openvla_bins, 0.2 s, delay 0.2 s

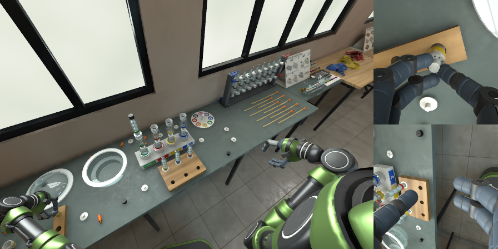R 359 134 668, -24 37 90, 52 83 -20, 41, tips 0 -29 145, 12 28 147, -12 28 147. L -660 431 763, -1 73 68, -2 -68 73, 0, tips 0 10 145, 12 -12 148, -12 -2 144. Base. Camera 1692, 0 -67 -74

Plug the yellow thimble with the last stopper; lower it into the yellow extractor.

128 128 128 128 128 128 82 128 128 128 128 128 128 128 128 128 129 130 131 128 128 128 0 128 128 128 128 128 128 128 128 128 128 128 128
